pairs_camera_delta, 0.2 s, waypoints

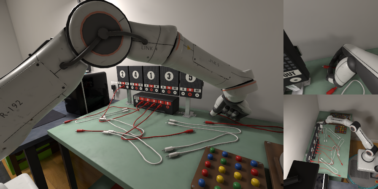R 364 99 666, -17 66 73, 92 -16 36, 0, tips 24 51 155, 26 76 157, 9 63 92, -14 60 82, -31 58 74. Base. Camera 1097, -6 -96 -28

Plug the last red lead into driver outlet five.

position x=+8 y=+5 z=+5 rotation rx=+0.1 ry=+0.1 rz=+0.0 grip=+1 thumb thumb_x=+0 thumb_y=+4 thumb_z=-2 index index_x=+1 index_y=-4 index_z=-3 middle middle_x=+0 middle_y=+0 middle_z=+0 ring ring_x=+0 ring_y=+0 ring_z=+0 little little_x=+1 little_y=-1 little_z=+1 | base forward=+0 left=+0 turn_left=+0.0
